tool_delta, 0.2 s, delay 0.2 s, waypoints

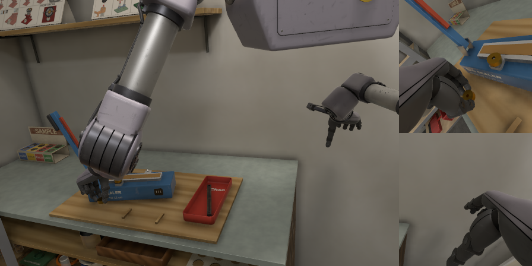R 435 398 961, 2 94 34, 68 -26 69, 96, tips 15 -12 123, 26 105 124, 5 106 125, -16 106 122, -40 102 103. L -367 498 835, 0 100 0, 79 0 -62, 18, tips 15 -29 124, 22 -63 125, 5 -62 125, -12 -43 56, -28 -40 51. Base. Camera 570, -3 34 94, 100 9 0

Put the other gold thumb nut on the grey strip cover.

R500499500501499500500 L556507440500500448485t503472489i499513496m500515493r500500500l500500500 B500501500
